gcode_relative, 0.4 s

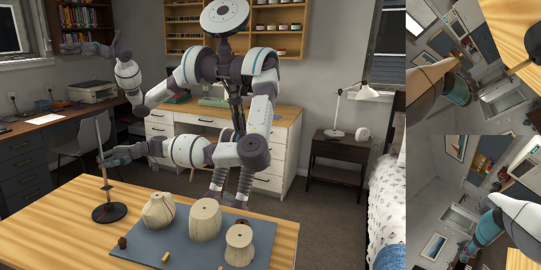R 604 -450 673, 87 49 6, 49 -87 2, 119, tips 21 -14 152, 30 130 154, 6 130 155. L 746 -151 234, 99 15 1, -15 99 0, 5, tips 21 -44 153, 30 -69 155, 6 -70 155. Camera 1344 821 754, -74 -57 -35, -60 80 -2

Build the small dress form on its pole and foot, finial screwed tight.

T2 G91 G1 X0.4 Y0.9 Z-8.0 A-0.2 B-0.1 C0.0 S0.0
